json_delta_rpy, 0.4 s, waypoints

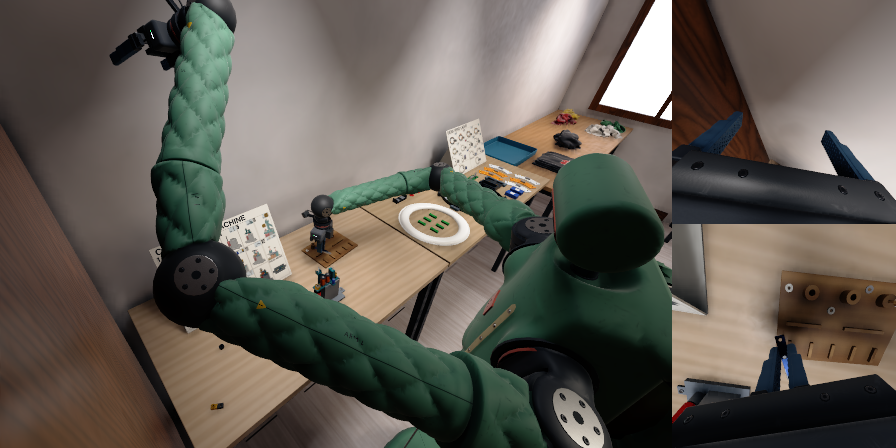R 755 -304 76, 0 0 -100, 5 -100 0, 11. L 1007 76 788, 87 18 -47, 7 -97 -24, 110. Base. Camera 298 570 950, 33 -73 -60, -89 -46 6

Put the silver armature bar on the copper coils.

{"right": {"position": {"x": -24.2, "y": 34.7, "z": 67.0}, "rotation": {"roll": 0.0, "pitch": -0.1, "yaw": -29.7}, "grip": 0.06}, "left": {"position": {"x": -0.2, "y": 0.5, "z": 0.1}, "rotation": {"roll": -0.1, "pitch": 0.0, "yaw": 0.0}}}
